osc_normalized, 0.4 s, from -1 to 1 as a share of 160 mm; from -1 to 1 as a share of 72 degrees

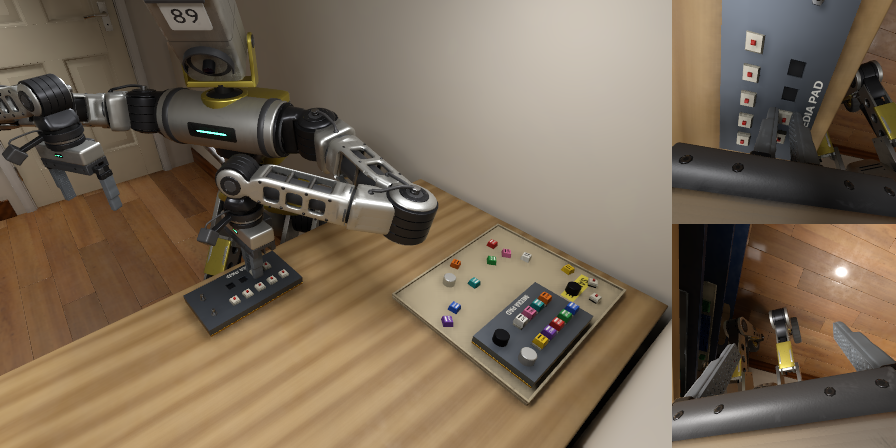R 305 -175 138, 0 0 -100, 0 -100 0, 110. L 289 171 32, 1 0 -100, -51 -86 -1, 15. Base. Camera 775 509 563, -76 -26 -59, -32 95 0

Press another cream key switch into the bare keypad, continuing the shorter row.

[0.000, 0.000, 0.000, 0.000, 0.000, 0.000, -1.00, -0.004, 0.002, 0.044, 0.001, 0.005, 0.001, 0.55, 0.000, 0.000, 0.000]
